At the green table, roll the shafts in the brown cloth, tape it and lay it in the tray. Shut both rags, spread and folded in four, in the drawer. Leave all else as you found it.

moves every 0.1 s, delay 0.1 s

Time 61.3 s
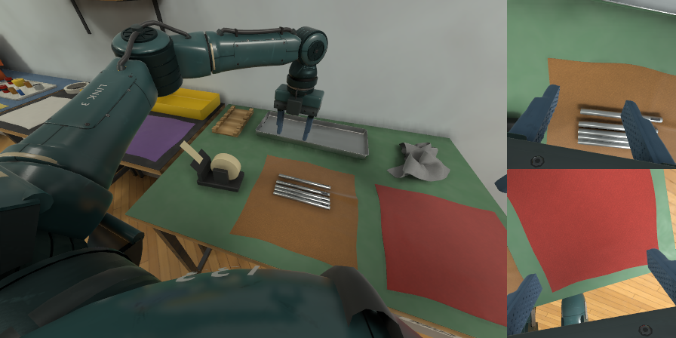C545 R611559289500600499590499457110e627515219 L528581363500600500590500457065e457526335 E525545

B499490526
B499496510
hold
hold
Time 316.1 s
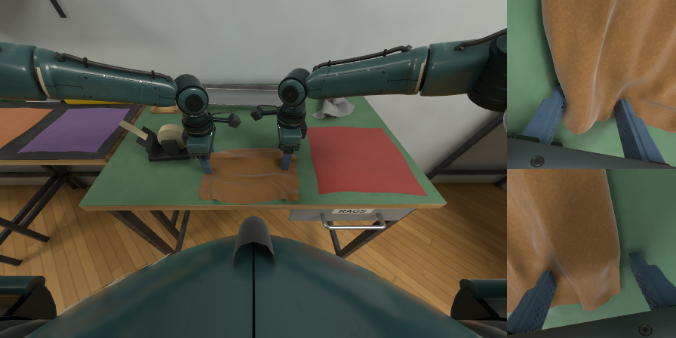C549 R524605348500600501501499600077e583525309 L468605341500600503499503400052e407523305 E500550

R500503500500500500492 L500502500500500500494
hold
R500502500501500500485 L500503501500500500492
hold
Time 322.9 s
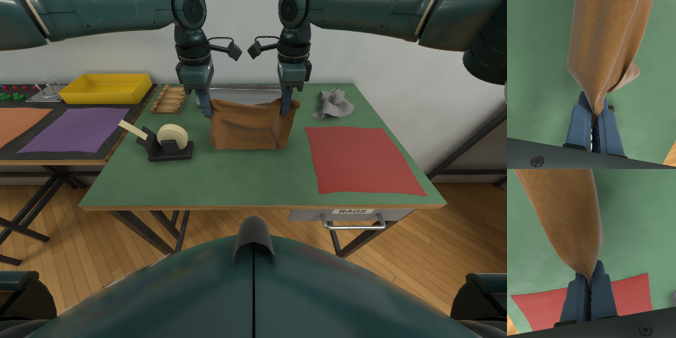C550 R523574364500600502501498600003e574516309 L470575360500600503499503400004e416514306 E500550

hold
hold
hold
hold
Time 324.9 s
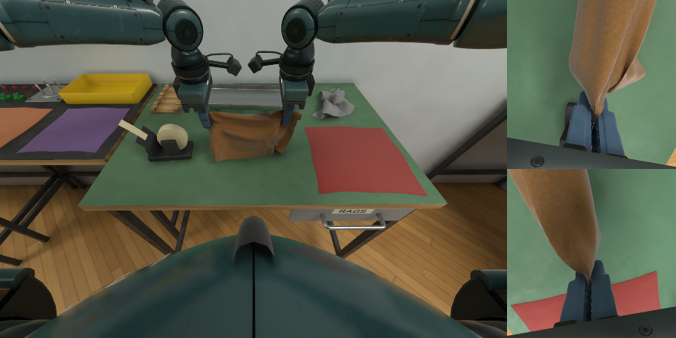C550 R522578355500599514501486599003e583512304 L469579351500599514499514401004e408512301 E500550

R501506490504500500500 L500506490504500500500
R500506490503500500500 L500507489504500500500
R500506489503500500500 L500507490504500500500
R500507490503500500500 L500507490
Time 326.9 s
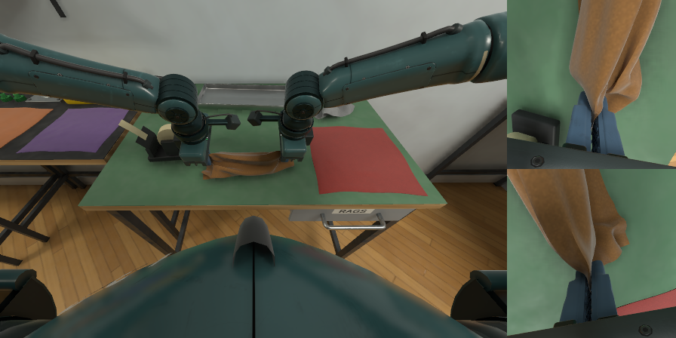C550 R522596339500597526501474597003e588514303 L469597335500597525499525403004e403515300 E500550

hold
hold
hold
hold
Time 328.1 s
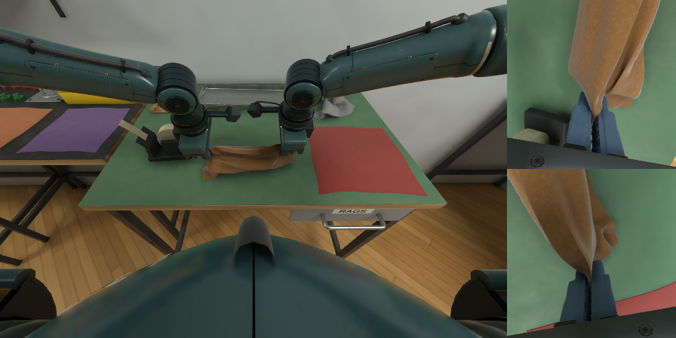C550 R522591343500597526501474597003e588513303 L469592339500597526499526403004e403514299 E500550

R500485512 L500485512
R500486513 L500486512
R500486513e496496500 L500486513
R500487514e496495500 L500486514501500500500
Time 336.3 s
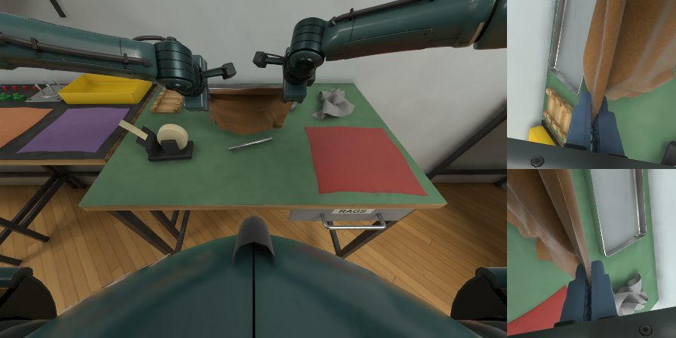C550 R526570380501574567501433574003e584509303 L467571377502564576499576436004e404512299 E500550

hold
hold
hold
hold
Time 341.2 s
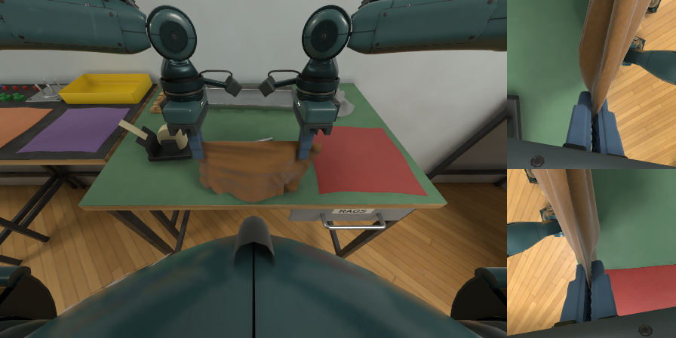C550 R528578323500598483501517598003e593511299 L470579323500599483500483401004e405511299 E500550

R500516509497500500500 L500516509497500500500
R500516510497500500500 L500516510497500500500
R500516510497500500500 L500516511497500500500
R500516510497500500500 L499516511497500500500
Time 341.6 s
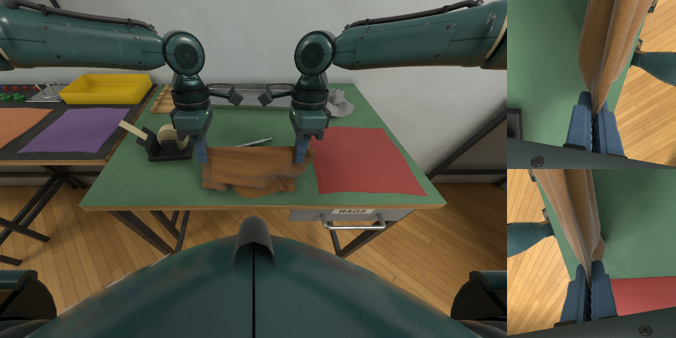C550 R528586328500598478501522598003e591516303 L470587327500598478500478402004e407516303 E500550

R500516510497500500500 L500516510497500500500
R500516510497500500500 L500515510497500500500
R500516509 L500516510e508508506
R500516509 L500516509e507507505
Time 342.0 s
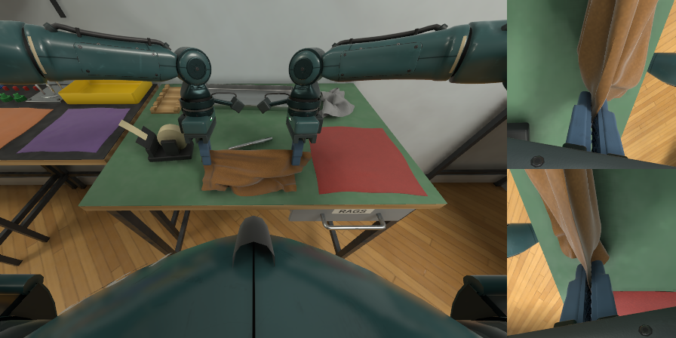C550 R528593332500597474501526597003e588522306 L471594332500597475500475403004e410521306 E500550

R500516509 L500516508e506508505
R499515508 L501515508e507509506
R499514505 L501514506e506508505
R499512503 L501511503
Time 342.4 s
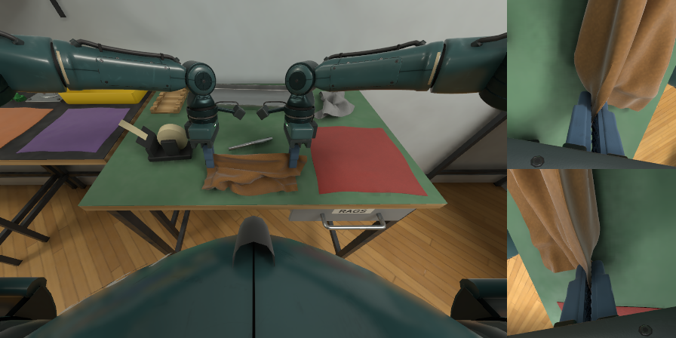C550 R528600335500597474501526597003e585525308 L471601335499597474499474403004e413524308 E500550

R499508502 L501508501
R499505501 L501505501
hold
R500501500 L500501500
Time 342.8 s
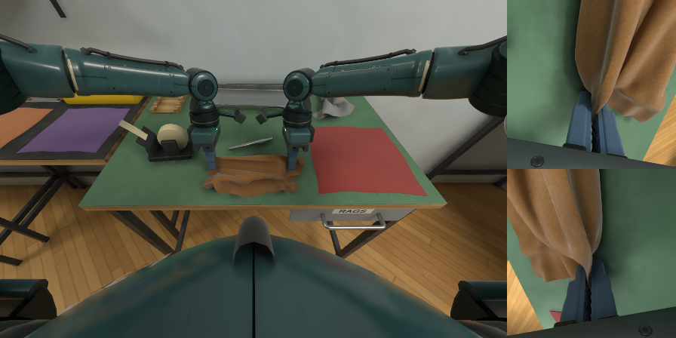C550 R527603336500597474501526597003e585527308 L471603336500597475500475403004e413526308 E500550

hold
hold
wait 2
R500500500500500500519 L500501500499500500518
hold
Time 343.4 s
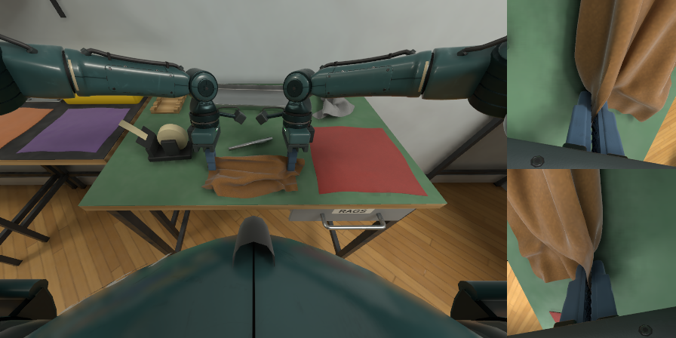C550 R527603336500597474501526597004e585527308 L471604336500597475500475403005e413526309 E500550

L500500500500500500500
hold
hold
hold
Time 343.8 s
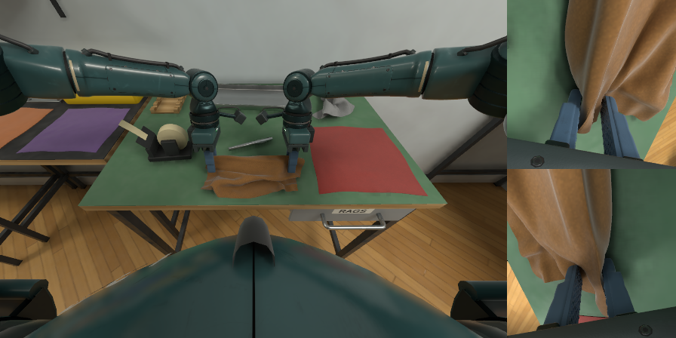C550 R527603336500597474501526597022e585527308 L471604336500597474500474403022e413526309 E500550

hold
hold
hold
hold
hold
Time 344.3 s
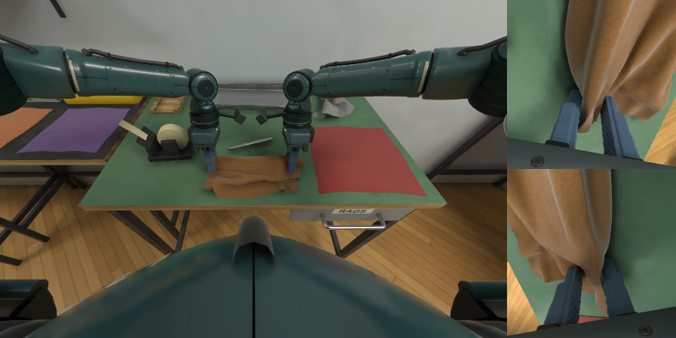C550 R527603336500597474501526597022e585527308 L471604336500597474500474403022e413526308 E500550

R500496501 L500496500
R501491502500500500505e499493499 L500491501500500500504
R501484504501500500500e501489497 L500484501502500500500
R500479507503500500503e501488497 L500479501503500500500
R498476512506500501500e500487497 L502477499506500500500
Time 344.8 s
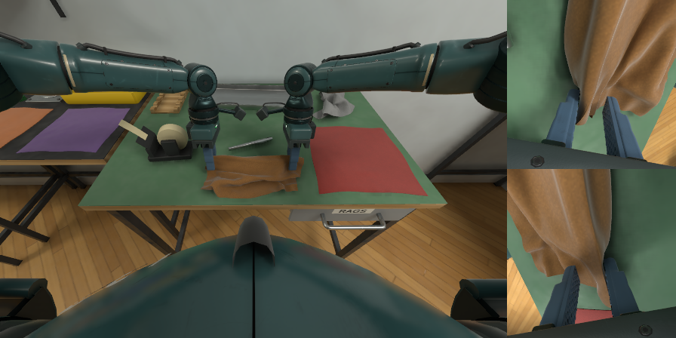C550 R527598337500597476501524597029e585523307 L471599336500597476499476403026e412522307 E500550

R496478517508500501500 L506479496508501500500
R491484519507497504500 L511485491508501500500
R484490520505494507504 L515492486506500500500
R480497520504492509500 L518498483505500500500
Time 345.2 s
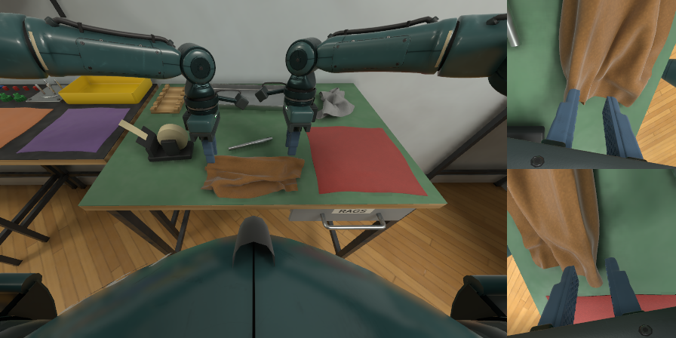C549 R525589345497599485497515599033e583521308 L475591333500599487499487401026e411517305 E500550

R477501519503491510500 L520501481504500500500e510491501
R477503518502491510500 L521502481503500500500e512491502
R477502517502491510504 L520503481503500500500
R477502518502491510500 L520503481504500500500
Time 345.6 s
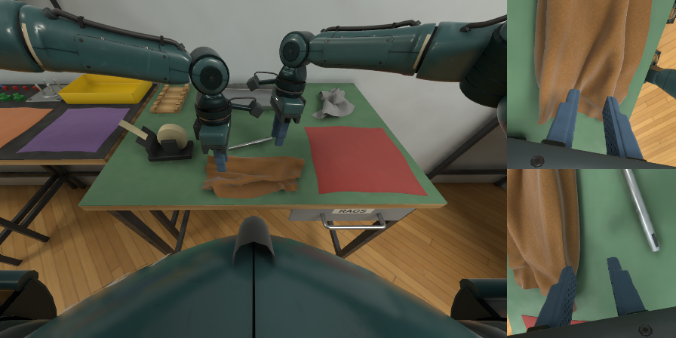C550 R515590353484598488483509598037e578526310 L483591325500600493499493400026e416513306 E500550

R477502518502491510500 L520503481504500500500
R477502517502491510500e482511506 L520503482503500499500
R479502515502492509500 L518503484503500499500
R485502512502494506500 L513502487502500500500
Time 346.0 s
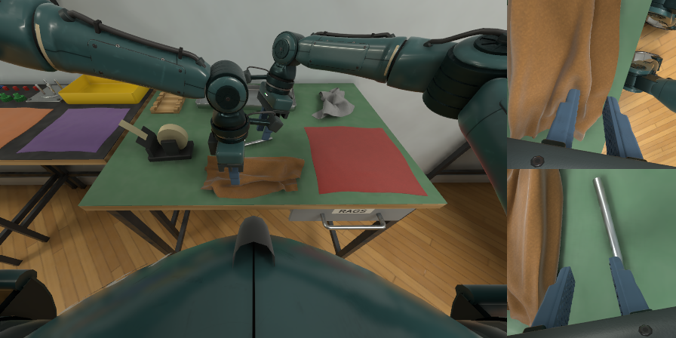C550 R505591360472595488468503595037e570531313 L492593317500600498499498400026e423512307 E500550

R491501508501497504503 L508501492
R495500504 L505500496
hold
hold
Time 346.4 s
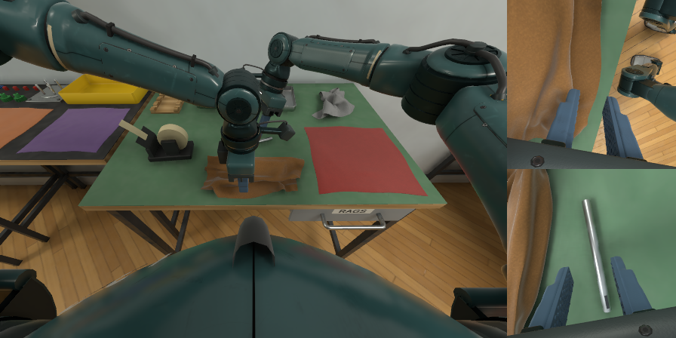C550 R502591363468594487464500593040e568533314 L495593314500600499499499400026e425511308 E500550

hold
hold
L499500500501500500500
hold
R500500500500499500500 L500500500
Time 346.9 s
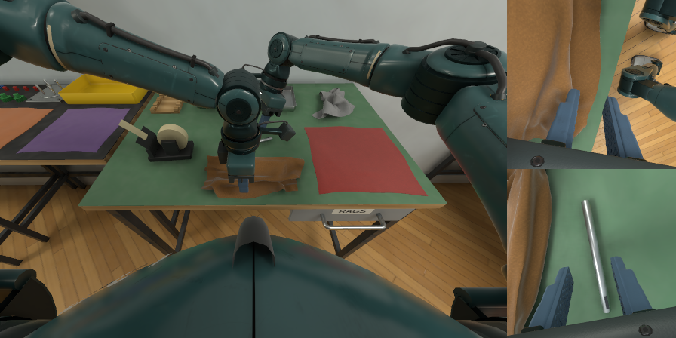C550 R502591363468594488464500593040e568533314 L495593314500600500499500400026e425511308 E500550

hold
hold
R500502500 L500502500
R500504501501501499495 L500504499
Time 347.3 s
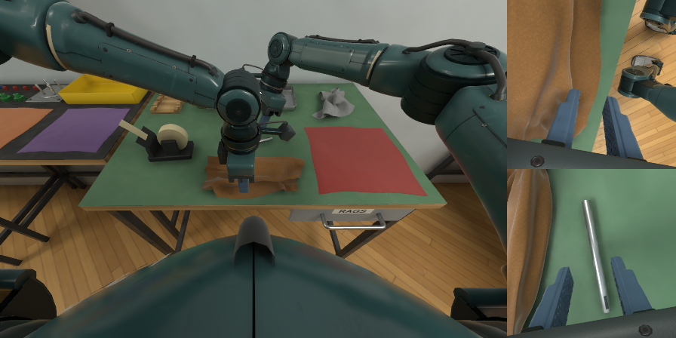C550 R502591363468594487464500593040e568533314 L495593314500600500499500400026e425511308 E500550

R499508502502501497500 L500506499
R499511502502501496496 L500509498500500500497
R499514502501501496500 L500511498e503503502
R500514503501500496500 L500511498e503503502
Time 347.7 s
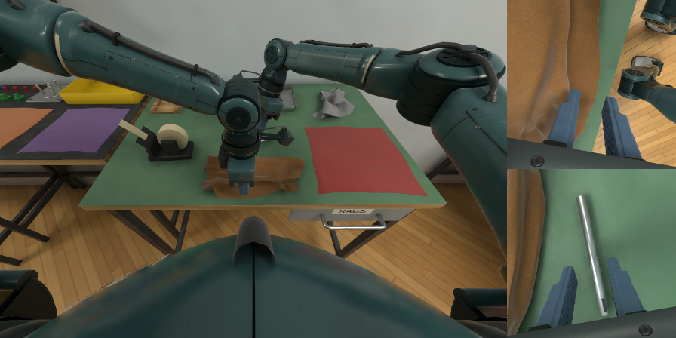C550 R501596364473596490465500594032e566534314 L495597313500600500499500400023e426513309 E500550

R500513502501500497500 L500511499e502504502
R500512501 L500513500e502507503
R500512501 L500513500e503506503
R500511501 L500512500e503504502
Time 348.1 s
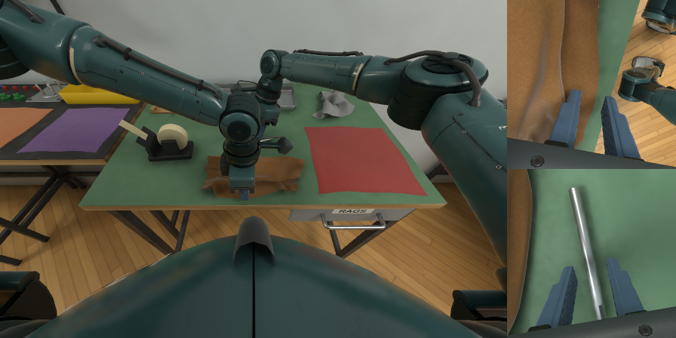C550 R501601365475596491465500594032e564537314 L495602313500600500499500400023e427515310 E500550

R500508500 L500509500
R500505500 L500506500
R500502500
hold
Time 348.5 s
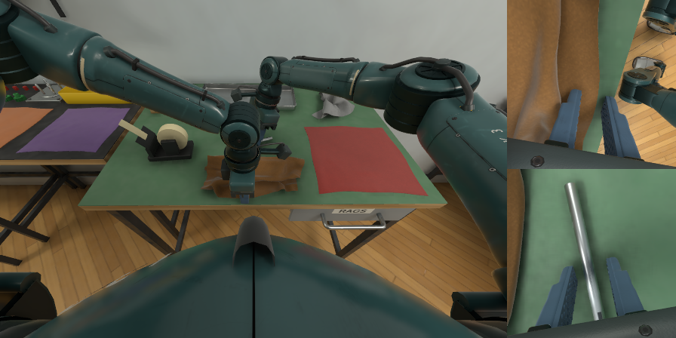C550 R501603365475596491465500594032e564538314 L495605313500600500499500400023e428516310 E500550

hold
R500500500501500500468
hold
hold
hold
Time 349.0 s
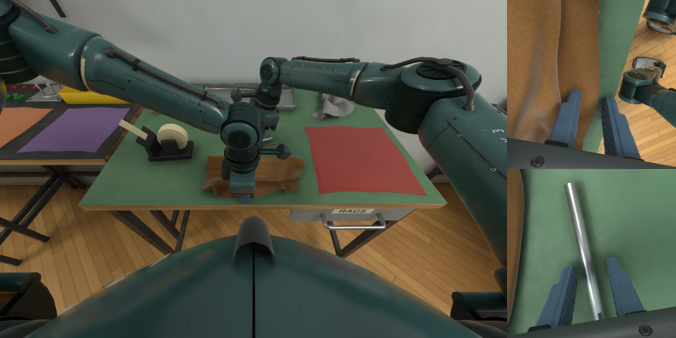C550 R501603365475597492465499594032e564538314 L495605313500600500499500400023e428516310 E500550

hold
hold
hold
hold
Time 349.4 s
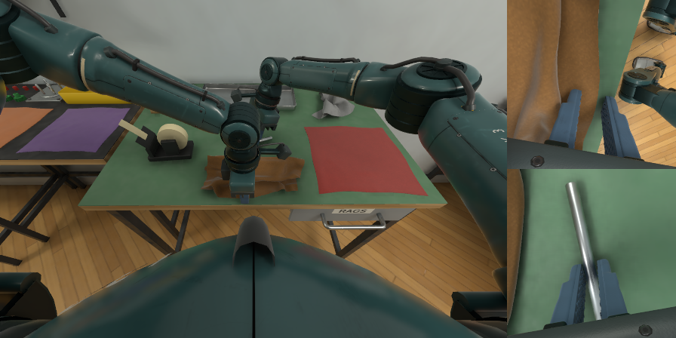C550 R501603365475597492465499594012e564538314 L495605313500600500499500400023e428516310 E500550

hold
hold
hold
hold
L500501500
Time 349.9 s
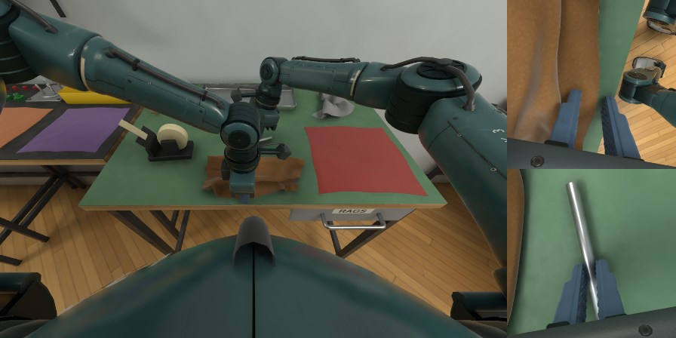C550 R501603365475597492465499594011e564538314 L495605313500600500499500400023e428516310 E500550

L500502500
L500503500
L500503500
hold
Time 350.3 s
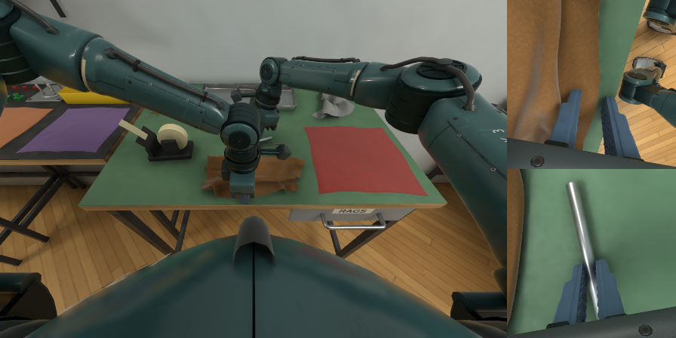C549 R501603365475597492465499594011e564538314 L495605313500600500499500400023e428516310 E500550

hold
hold
hold
hold
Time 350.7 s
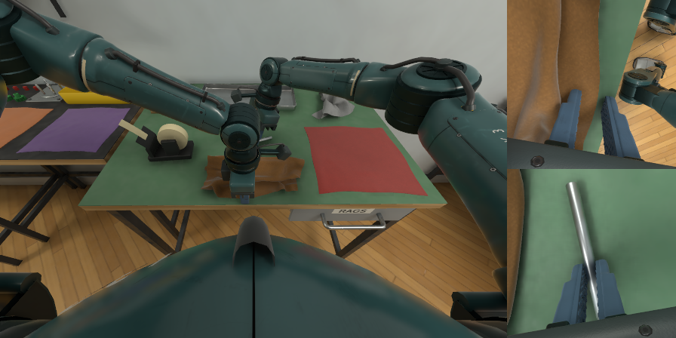C549 R501603365475597492465499594011e564538314 L495605313500600500499500400023e428516310 E500550

L500503500499500500494
L500503501
L500503502499500500481
L500503502
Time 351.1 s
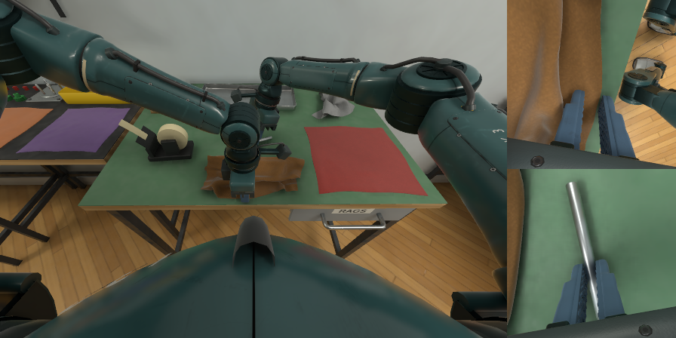C549 R501603365475597492465499594011e564538314 L495605313500600500499500400013e428516310 E500550

L500503502
L499503502
L499503503
L499502503
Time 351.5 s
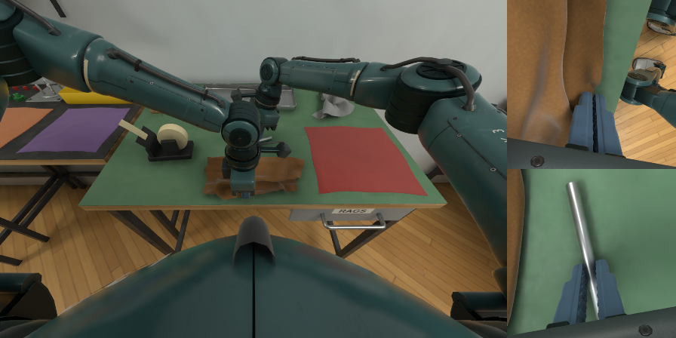C549 R501603365475597492465499594011e564538314 L495605314500600500499500400001e428517311 E500550

L499503502
hold
hold
L500502501
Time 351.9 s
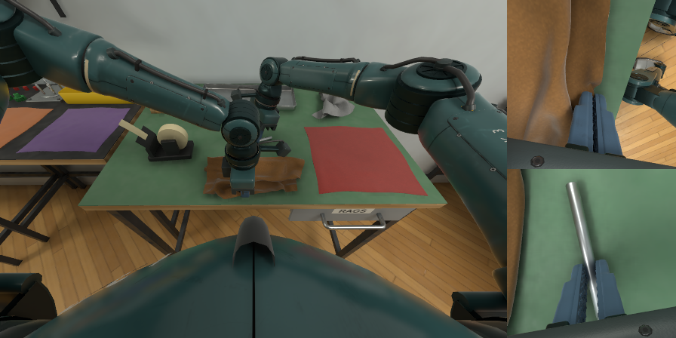C549 R501603365475597492465499594011e564538314 L495605315500600500499500400001e428517311 E500550

hold
hold
hold
R501498500 L499500500
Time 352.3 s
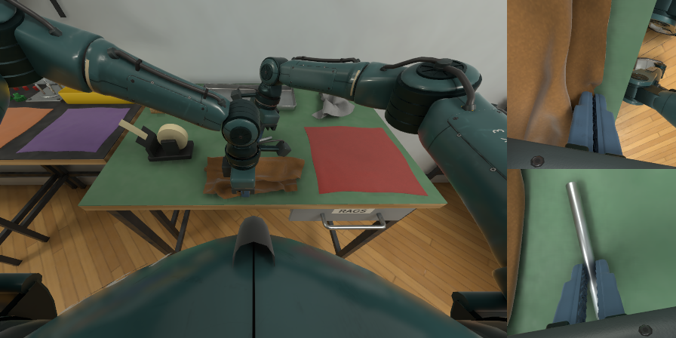C549 R501603365475597492465499594011e564538314 L495605315500600500499500400001e428517311 E500550

R502494500499501500500 L499497500
R503488500 L499491501
R504484500500502500500 L500485501501500500500
R509483498500503499500e510487498 L500483502
